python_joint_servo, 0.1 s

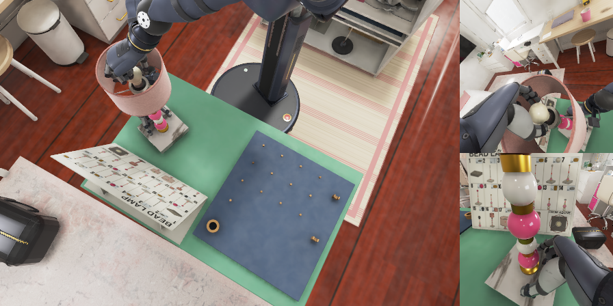R joints 55 22 -96 73 39 -16 77, 550 41 43, -14 57 -81, 97 23 0, 57, tips 16 -2 125, 15 97 125, 6 43 75, -10 41 66, -22 39 59. L joints 144 14 -146 107 106 -23 54, 548 56 402, 0 0 -100, -92 40 0, 47, tips 15 -16 125, 24 -77 125, 6 -78 125, -10 -40 65, -21 -39 59. Torso joints 742. Base. Camera 602 554 1081, -18 -24 -95, -80 60 0
right.servo_j([0.960, 0.391, -1.672, 1.283, 0.689, -0.278, 1.346])
right.gripper.move(0.057)
right.move_thumb(0.016, -0.002, 0.125)
right.move_index(0.015, 0.097, 0.125)
right.move_middle(0.006, 0.043, 0.075)
right.move_ring(-0.010, 0.041, 0.066)
right.move_little(-0.022, 0.039, 0.059)
left.servo_j([2.505, 0.245, -2.548, 1.863, 1.842, -0.405, 0.934])
left.gripper.move(0.047)
left.move_thumb(0.015, -0.016, 0.125)
left.move_index(0.024, -0.077, 0.125)
left.move_middle(0.006, -0.078, 0.125)
left.move_ring(-0.010, -0.040, 0.065)
left.move_little(-0.021, -0.039, 0.059)
torso.move(0.742)
base.move(0.000, 0.000, 0.000)

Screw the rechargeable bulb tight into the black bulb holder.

right.servo_j([0.937, 0.380, -1.667, 1.251, 0.665, -0.269, 1.342])
right.gripper.move(0.043)
right.move_thumb(0.005, 0.002, 0.124)
right.move_index(0.013, 0.097, 0.125)
right.move_little(-0.021, 0.039, 0.059)
left.servo_j([2.534, 0.120, -2.543, 1.855, 1.737, -0.593, 1.453])
left.move_thumb(0.015, -0.015, 0.125)
left.move_index(0.023, -0.078, 0.125)
left.move_ring(-0.010, -0.040, 0.066)
